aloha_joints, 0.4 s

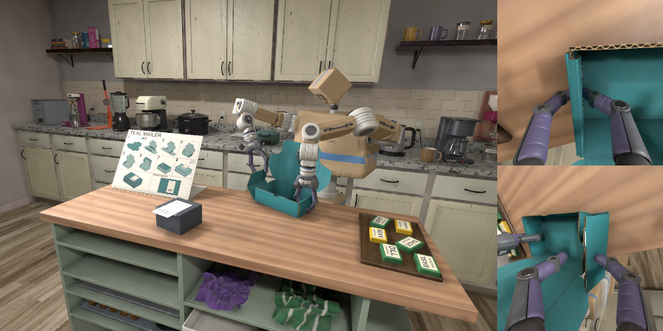R joints 112 30 -99 87 -64 28 -108, 460 -127 129, 4 46 -88, -8 -88 -47, 42, tips 0 -29 146, 0 30 147. L joints 109 -4 -123 62 -68 33 -113, 463 106 23, -5 0 -100, 0 -100 0, 2, tips 0 8 144, 0 -10 146. Torso joints 447. Base. Camera 1370 550 468, -74 -61 -27, -64 77 3
[1.911, -0.074, -2.144, 1.080, -1.194, 0.583, -1.977, 0.02, 0.000, 0.008, 0.144, 0.000, -0.010, 0.146, 1.951, 0.521, -1.731, 1.524, -1.121, 0.493, -1.893, 0.33, 0.000, -0.029, 0.146, 0.000, 0.030, 0.147, 0.447, 0.000, 0.000, 0.000]

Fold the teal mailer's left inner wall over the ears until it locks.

[1.907, -0.077, -2.144, 1.079, -1.191, 0.581, -1.975, 0.00, 0.000, -0.018, 0.128, 0.000, 0.031, 0.117, 2.005, 0.332, -1.739, 1.419, -1.187, 0.509, -1.828, 0.30, 0.000, -0.028, 0.146, 0.000, 0.026, 0.147, 0.447, 0.000, 0.000, 0.000]
